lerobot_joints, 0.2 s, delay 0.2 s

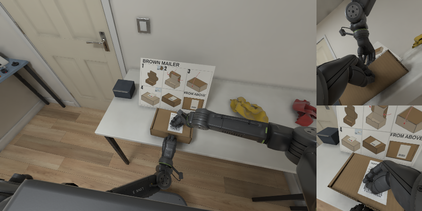R joints 61 37 -95 103 41 -44 105, 468 -16 93, -22 59 -77, 94 -10 -34, 0, tips 11 39 101, 20 40 104, 3 41 105, -10 42 100, -23 43 92. L joints -2 11 -61 85 -101 -54 113, 407 -35 46, 81 -15 -57, -57 6 -82, 0, tips 12 -34 104, 18 -41 105, 4 -40 104, -11 -42 102, -23 -43 92. Torso joints 819. Base. Head 8 52. Camera 126 10 682, 61 9 -79, 14 -99 0
{"right_j1.pos": 60.9, "right_j2.pos": 37.4, "right_j3.pos": -95.2, "right_j4.pos": 103.3, "right_j5.pos": 41.4, "right_j6.pos": -43.5, "right_j7.pos": 104.8, "right_grip.pos": 0, "right_thumb_x.pos": 11.2, "right_thumb_y.pos": 38.6, "right_thumb_z.pos": 100.6, "right_index_x.pos": 20.1, "right_index_y.pos": 39.9, "right_index_z.pos": 103.9, "right_middle_x.pos": 3.1, "right_middle_y.pos": 41.1, "right_middle_z.pos": 105.2, "right_ring_x.pos": -9.9, "right_ring_y.pos": 42.2, "right_ring_z.pos": 100.2, "right_little_x.pos": -22.6, "right_little_y.pos": 43.2, "right_little_z.pos": 91.6, "left_j1.pos": -1.8, "left_j2.pos": 11.3, "left_j3.pos": -61.0, "left_j4.pos": 85.2, "left_j5.pos": -100.6, "left_j6.pos": -54.2, "left_j7.pos": 113.3, "left_grip.pos": 0, "left_thumb_x.pos": 11.6, "left_thumb_y.pos": -34.1, "left_thumb_z.pos": 104.3, "left_index_x.pos": 17.7, "left_index_y.pos": -40.7, "left_index_z.pos": 105.0, "left_middle_x.pos": 3.7, "left_middle_y.pos": -40.3, "left_middle_z.pos": 103.7, "left_ring_x.pos": -10.8, "left_ring_y.pos": -42.4, "left_ring_z.pos": 102.5, "left_little_x.pos": -22.7, "left_little_y.pos": -43.4, "left_little_z.pos": 92.1, "t1.pos": 819.0, "forward.pos": 0.0, "left.pos": 0.0, "turn_left.pos": 0.0, "pan.pos": 8.1, "tilt.pos": 52.0}

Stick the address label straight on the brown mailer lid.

{"right_j1.pos": 60.0, "right_j2.pos": 38.1, "right_j3.pos": -96.1, "right_j4.pos": 105.8, "right_j5.pos": 38.4, "right_j6.pos": -44.0, "right_j7.pos": 107.9, "right_grip.pos": 0, "right_thumb_x.pos": 7.3, "right_thumb_y.pos": 36.9, "right_thumb_z.pos": 100.4, "right_index_x.pos": 19.4, "right_index_y.pos": 39.7, "right_index_z.pos": 103.4, "right_middle_x.pos": 3.3, "right_middle_y.pos": 41.1, "right_middle_z.pos": 105.2, "right_ring_x.pos": -10.0, "right_ring_y.pos": 45.3, "right_ring_z.pos": 101.9, "right_little_x.pos": -22.9, "right_little_y.pos": 43.0, "right_little_z.pos": 91.5, "left_j1.pos": -1.2, "left_j2.pos": 11.0, "left_j3.pos": -60.8, "left_j4.pos": 84.4, "left_j5.pos": -100.2, "left_j6.pos": -53.8, "left_j7.pos": 113.6, "left_grip.pos": 0, "left_thumb_x.pos": 13.0, "left_thumb_y.pos": -40.3, "left_thumb_z.pos": 103.2, "left_index_x.pos": 17.3, "left_index_y.pos": -39.8, "left_index_z.pos": 104.7, "left_middle_x.pos": 3.5, "left_middle_y.pos": -42.8, "left_middle_z.pos": 104.5, "left_ring_x.pos": -10.9, "left_ring_y.pos": -42.6, "left_ring_z.pos": 102.5, "left_little_x.pos": -22.8, "left_little_y.pos": -44.0, "left_little_z.pos": 92.1, "t1.pos": 820.0, "forward.pos": -0.1, "left.pos": 0.0, "turn_left.pos": 0.0, "pan.pos": 8.1, "tilt.pos": 52.0}
